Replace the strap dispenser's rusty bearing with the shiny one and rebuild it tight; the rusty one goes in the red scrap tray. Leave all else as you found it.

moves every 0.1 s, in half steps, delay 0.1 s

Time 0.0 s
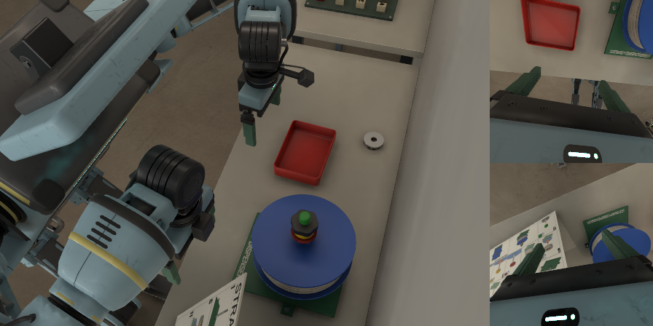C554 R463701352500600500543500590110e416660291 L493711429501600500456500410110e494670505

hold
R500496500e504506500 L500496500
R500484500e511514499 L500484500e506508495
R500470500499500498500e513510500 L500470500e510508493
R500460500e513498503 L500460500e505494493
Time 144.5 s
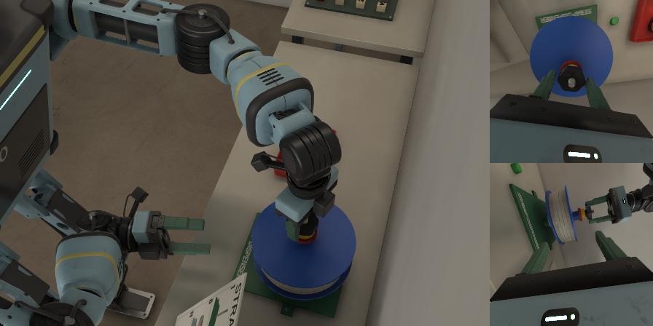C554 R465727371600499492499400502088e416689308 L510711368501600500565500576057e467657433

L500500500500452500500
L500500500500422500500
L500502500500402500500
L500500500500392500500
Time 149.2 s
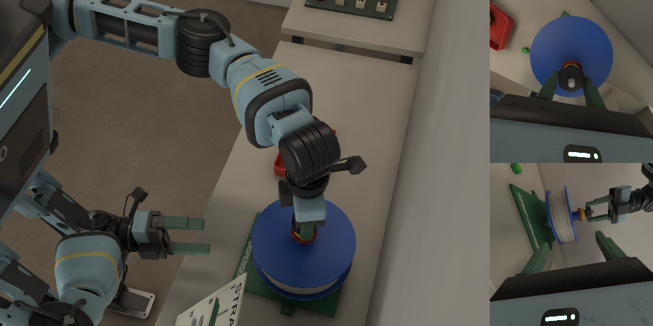C554 R465727371600499492499400502088e416689309 L510711368501600499497499400047e467660433

L502500498500612498500
L502500498500612498500e502494502
L502500498500612500500
L502500498500612498500
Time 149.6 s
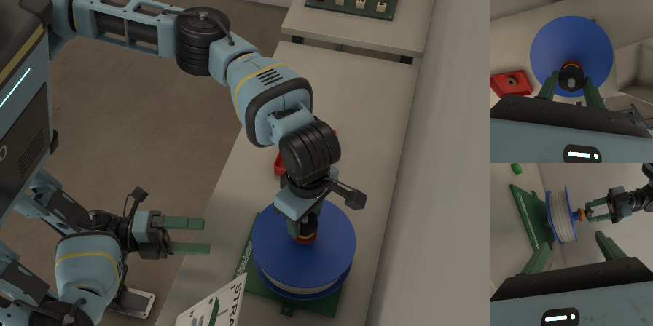C554 R465727371600499492499400502088e416689309 L510711369500600499417500444047e467659433

L502500498500610498500
L502500496502612498500e500492498
L502500496500612498500
L500500496500610498500
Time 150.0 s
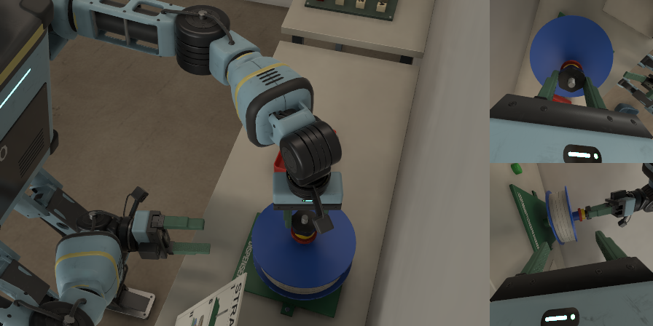C554 R465727371600499492499400502088e416689309 L510711369500600500401500513047e467658433

L500500496500612498500
L500500496500612498500e500494502
L500500498500612498500
L500500498500612498500
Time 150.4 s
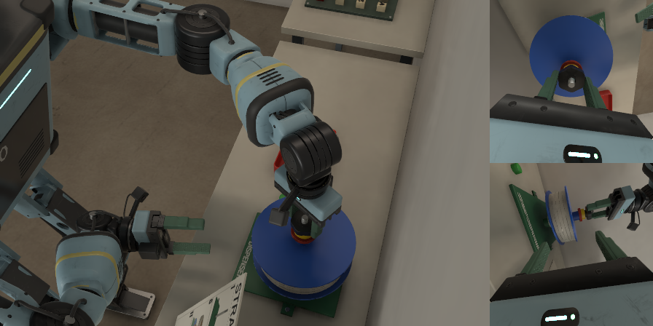C554 R465727371600499492499400502088e416689309 L510711369501600500443500582047e467658433

L500500498500610500500
L498500498500612500500e500494500
L498500498500610500500
L498500498500598500500
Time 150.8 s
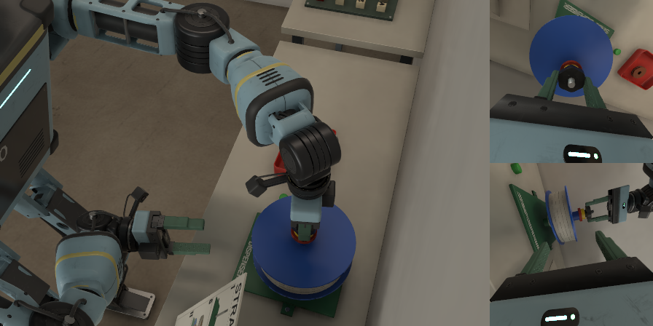C554 R465727371600499492499400502088e416689309 L510711368501600500522500598047e467657433

L498500498500580500500
L500500500500548500500
hold
L500500500500502500500
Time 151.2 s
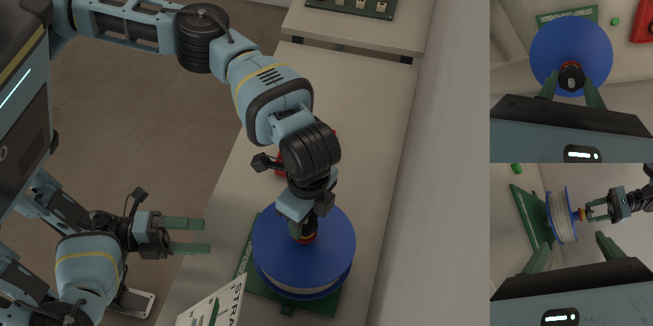C554 R465727371600499492499400502088e416689309 L510711368501600499565500576047e467657433

hold
L500500500500500500510
hold
hold
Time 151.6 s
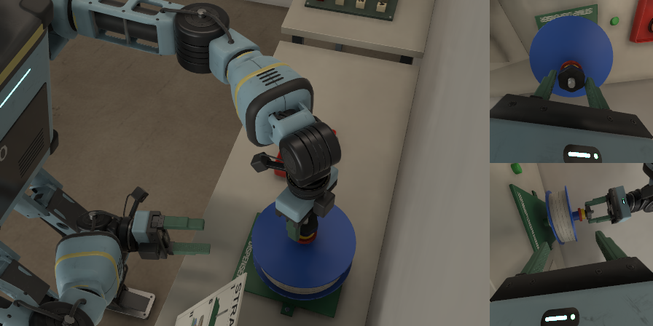C554 R465727371600499492499400502088e416689309 L510711368501600499565500576057e467657433

hold
L500500500500494500500
L500500500500468500500
L500500500500438500500
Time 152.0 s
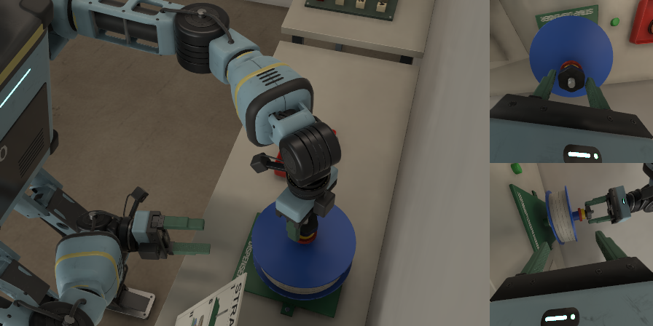C554 R465727371600499492499400502088e416689309 L510711368501600500561500579057e467657433

L500500500500412500500e502496500
L500500500500396500500
L500500500500390500500
L500500500498390500500
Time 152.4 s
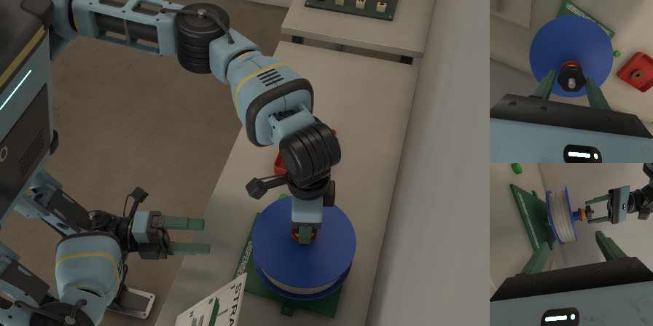C554 R465727371600499492499400502088e416689309 L510711368501600500498500600057e467657433

L498502500498388500500e500500502
L500500500500388500500
L500498500500390500500
L498502500500388502500
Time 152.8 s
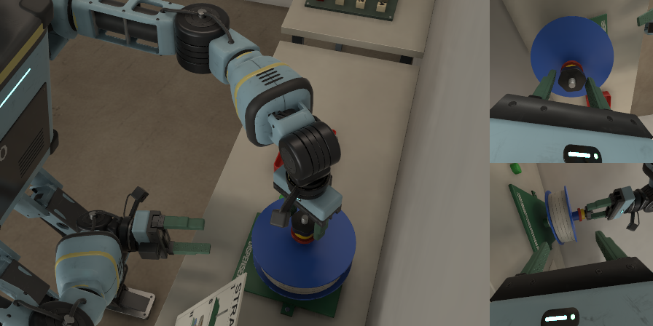C554 R465727371600499492499400502088e416689309 L510711368501600500418501558057e467658433

L500500500500388500500e500500500
L500500500498388500500
L500500500498390500500
L500500500500388500500
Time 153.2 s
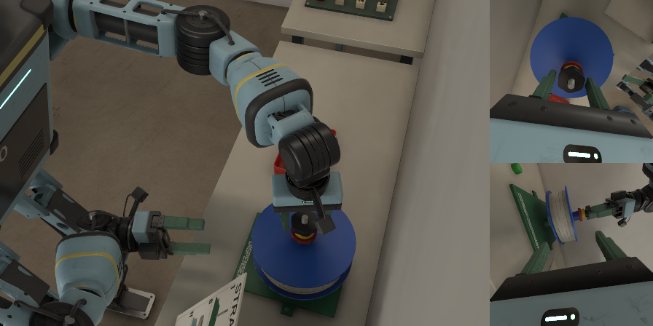C554 R465727371600499492499400502088e416689309 L510711368501600499402501478057e467659433

L500500500500388500500e500500498
L500500500498388500500
L500500500498388500500
L500500500500388502500
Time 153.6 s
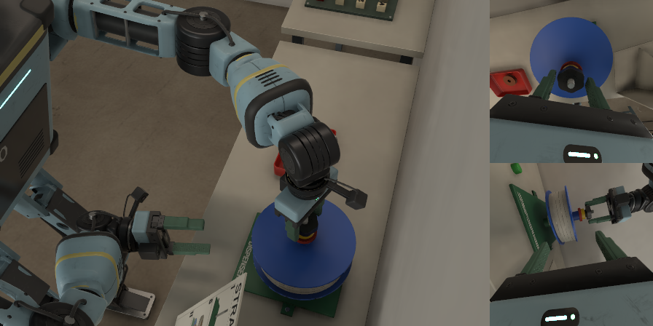C554 R465727371600499492499400502088e416689309 L510711368501600499442500418057e467659433

L500500500500390502500e498500498
L500500500500388500500
L502500502500388500500
L500500500498388500500
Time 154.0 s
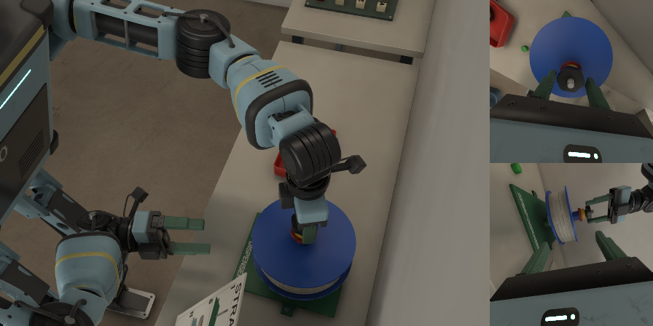C554 R465727371600499492499400502088e416689309 L510711368501600500521500402057e467660433

L500502500498388500500e500502502
L500500500500388500500
L500498500500388500500
L500502500500392500500
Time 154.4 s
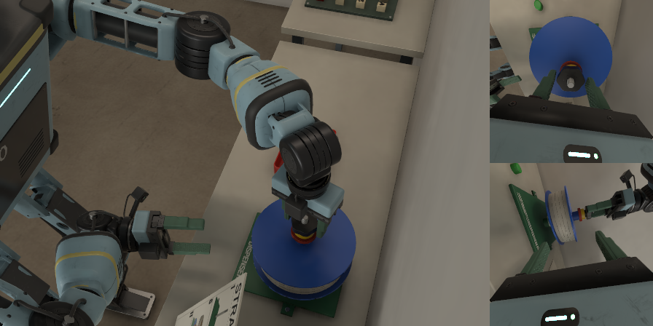C554 R465727371600499492499400502088e416689309 L510711368501600500587499451057e467661433

L500500500500404500500
L500500500500420500460e500500502
L500500500500454500460
L500500500500484500460
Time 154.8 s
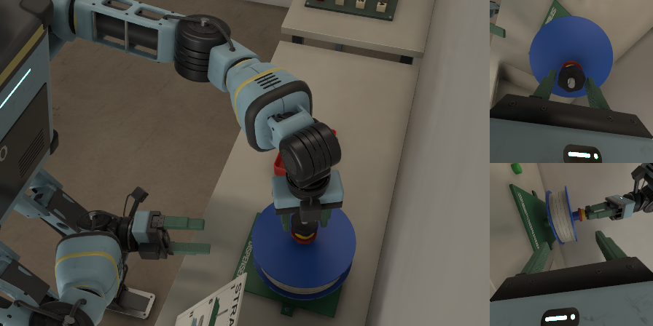C554 R465727371600499492499400502088e416689309 L510712368501600500599499514049e466662432

L500500500500498500490
L500500500500500500490
L500500500500500500490
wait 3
L500500500500526500500
L500500500500556500500
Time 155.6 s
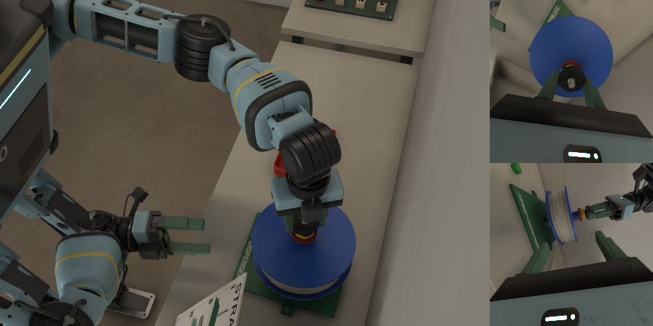C554 R465727371600499492499400502088e416689309 L510712368501600500599499515046e467662432

L500500500500584500500
L500500500500602500500
L500500500500608500500e502490502
L502500500500612500500
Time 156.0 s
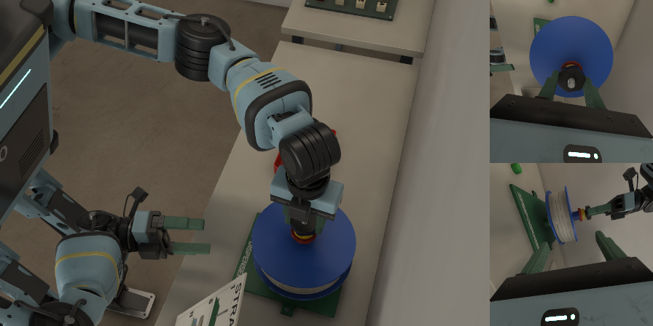C554 R465727371600499492499400502088e416689309 L510712368501600500582499442046e467661433

L502500500500612500500
L502500500500612498500
L502500500500610498500
L502500500502610500500e500490500
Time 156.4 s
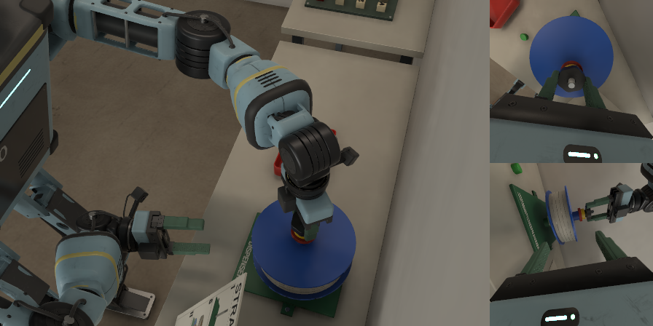C554 R465727371600499492499400502088e416689309 L510712368501600499523499403046e467661433

L502500498500612500500
L502500498500612498500
L502500498500612498500
L502500498500612500500e500492498
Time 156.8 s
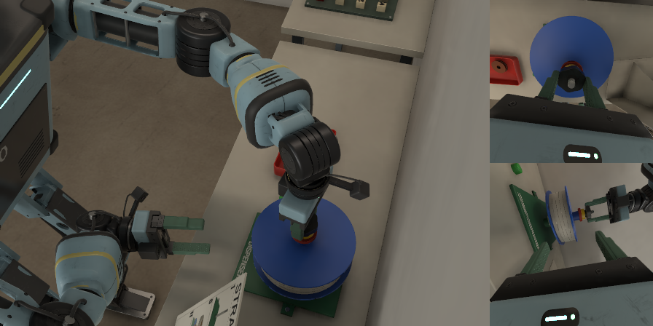C554 R465727371600499492499400502088e416689309 L510712369501600499443500418046e467660433

L502500498500612500500
L502500498500610498500
L502500498500612498500
L500500498500612498500
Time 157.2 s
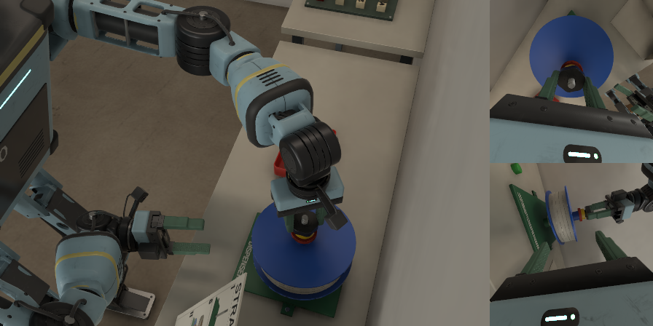C554 R465727371600499492499400502088e416689309 L510712369500600499401500487046e467659433

L500500498500610498500e502492498
L500500498500608498500
L502500500502594498500
L500500498500576498490
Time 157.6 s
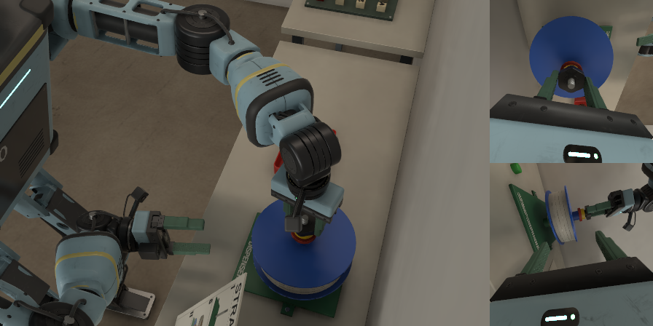C554 R465727371600499492499400502088e416689309 L510712368500600499421501561048e467658433

L500500498500544498460
L502500500500516498490
L502500500500506498490
L502500500500504500490
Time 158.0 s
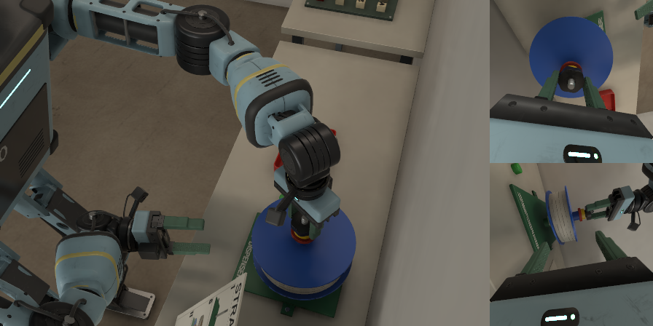C554 R465727371600499492499400502088e416689309 L510712368501600500438501579045e467658433

hold
hold
L502500500500502500500
L502500500500500500514
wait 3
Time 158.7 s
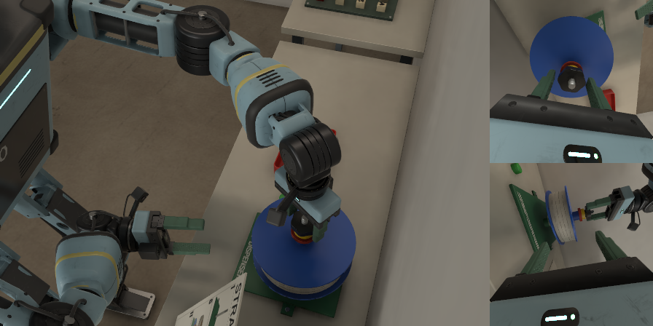C554 R465727371600499492499400502088e416689309 L510712368501600500438501579059e467658433

L500498500
L500486500
L498470500
L498452504
L498446508500496500482
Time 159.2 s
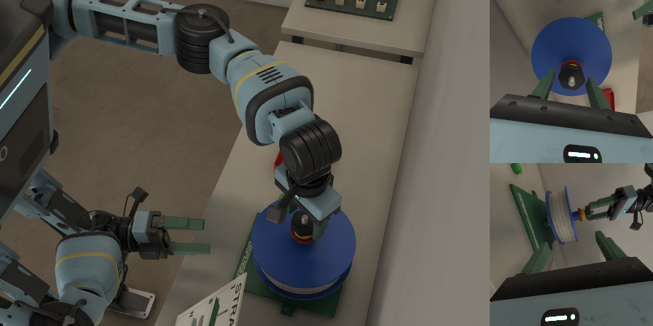C554 R465727371600499492499400502088e416689309 L510709368501600500438501579059e467657433

L495466522500490500500e508478534
L492492540500482500500
L491514560500474500500
L487526575500468502500
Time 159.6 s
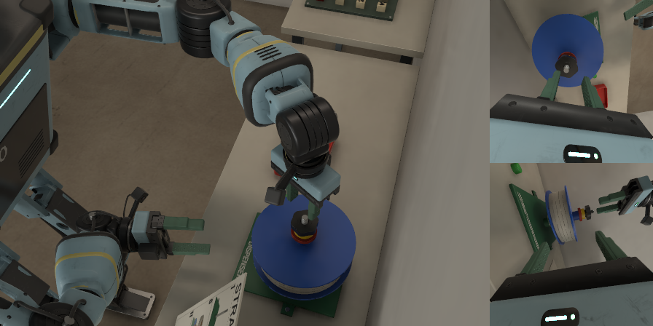C554 R465727371600499492499400502088e416689309 L509701373501600500433501574041e469653440

L486532583500464502500
L486532581500464500500
L485534573500464500500
L487536567500464502500
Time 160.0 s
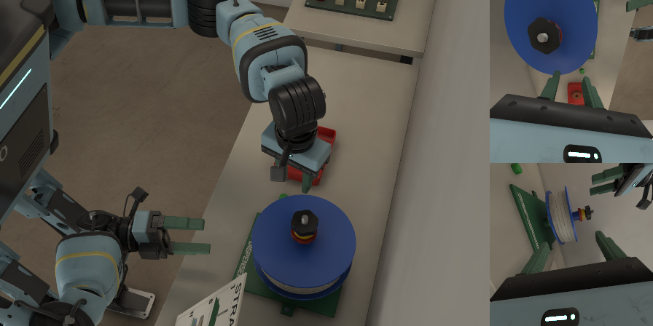C554 R465727371600499492499400502088e416689309 L506708390501600500416501555041e471658459

L489538557500466502500
L490544550500464502500e490516550
L494546540500464500500
L495550532500464500500
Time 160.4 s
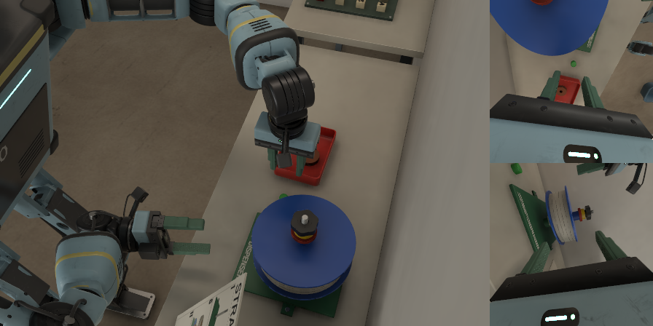C554 R465727371600499492499400502088e416689309 L504716403501600500405501530041e469662472

L495552520500466502500
L497556512500464502500
L500558504500464500500
L500560502500464500500
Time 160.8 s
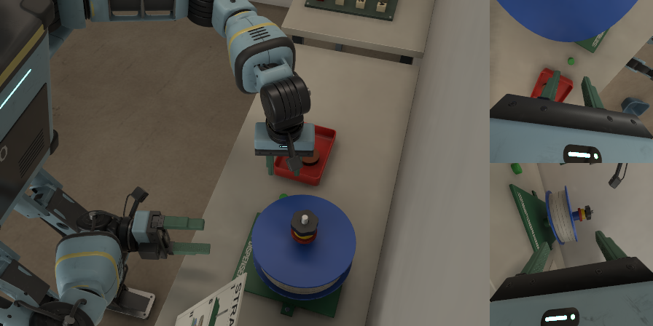C554 R465727371600499492499400502088e416689309 L503727408500600500400500503041e467668476

L500558500500466500500
L498554500500468500500
L498542500500476500500
L500526500500486500500
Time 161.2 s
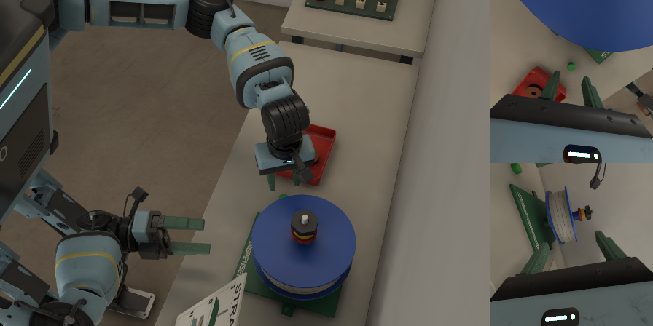C554 R465727371600499492499400502088e416689309 L503740408500600500403500477041e466674475

L502512500500494500500e502498496
L500504500
hold
L500500500500500500500
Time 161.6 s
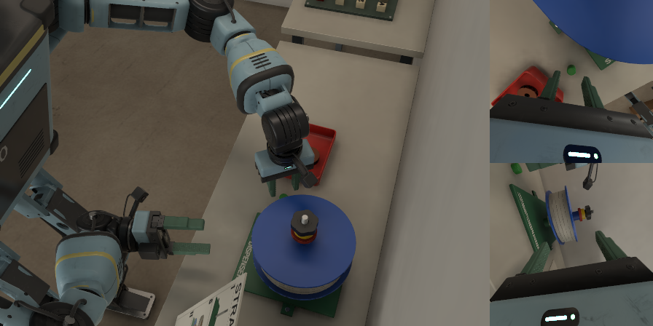C554 R465727371600499492499400502088e416689309 L503744408500600500404500471041e466675474

L500502500
L500512500
L500526498
L500532498
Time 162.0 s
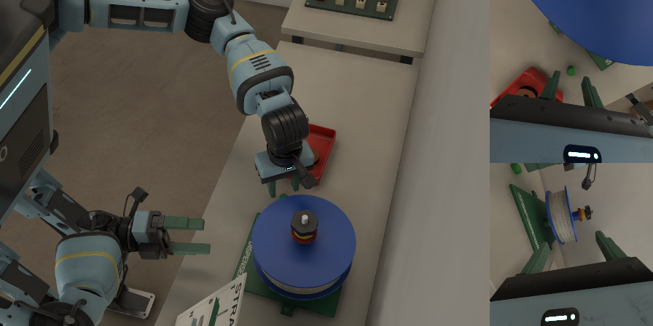C554 R465727371600499492499400502088e416689309 L503745408500600500404500471041e466676474

L502532500
L502528500
L498526500
L500514500
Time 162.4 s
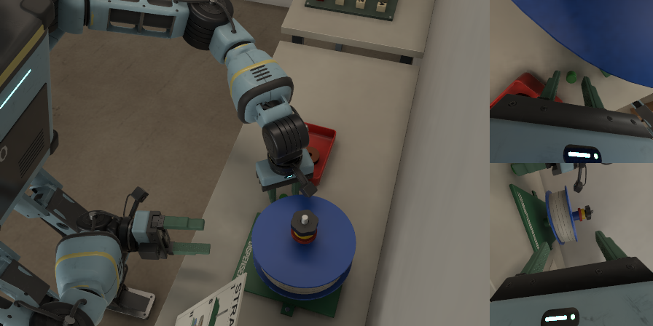C554 R465727371600499492499400502088e416689309 L503752407500600500404500471041e465679473

L500504500
hold
L500500500500500500460
L500500500500500500460
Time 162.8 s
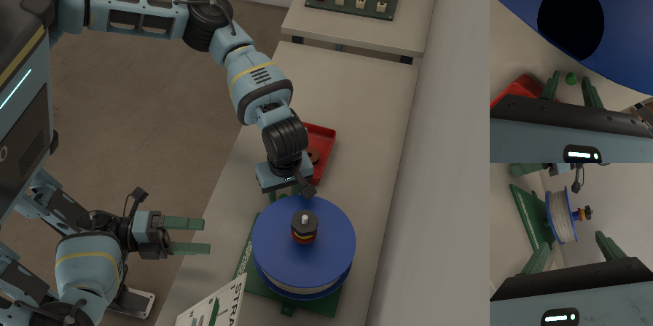C554 R465727371600499492499400502088e416689309 L503753408500600500404500471033e465680472

L500502500500500500467
hold
hold
hold
L500484500
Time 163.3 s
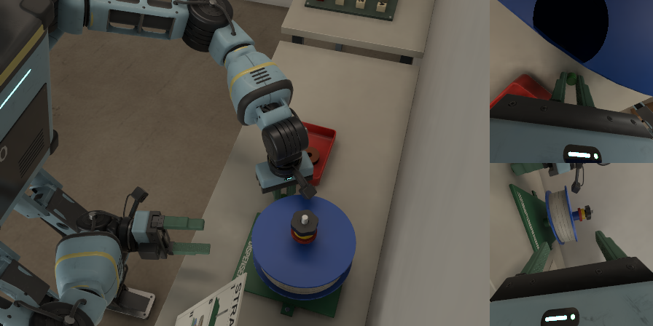C554 R465727371600499492499400502088e416689309 L503753407500600500404500471019e465680472

L500462500
L502430500
L502408500
L502394496500496500500e512448509
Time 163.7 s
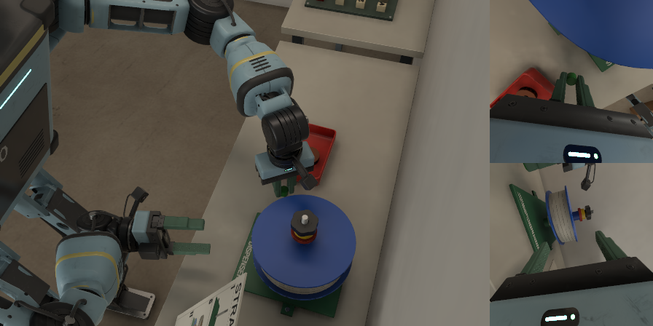C554 R465727371600499492499400502088e416689309 L503740408500600500404500471019e466674475

L502390490500492500500
L503394478500484500500
L506404466500478502500
L510422454500470502500
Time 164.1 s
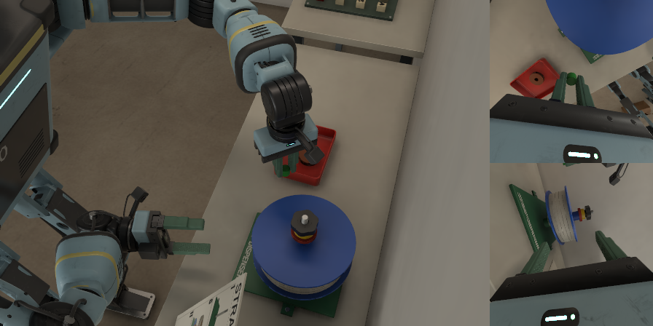C554 R465727371600499492499400502088e416689309 L503720404500600499407500462019e468666475

L510442448502464500500
L510460446502462500500
L510472446500462498500
L511476443498462498500e503482444
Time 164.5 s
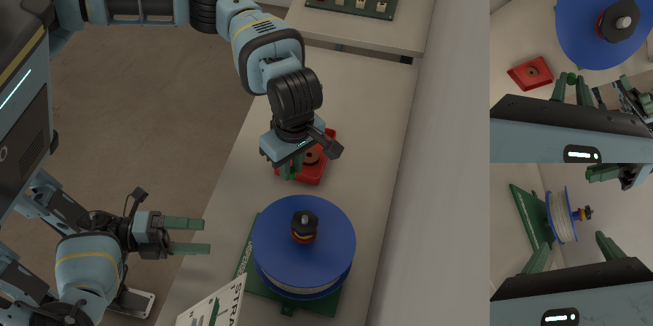C554 R465727371600499492499400502088e416689309 L506708393500600500420500439019e470661463

L511476443500462498500e499482442
L510476446500462500500e497482440
L510478446500462500500
L512478445500462498500
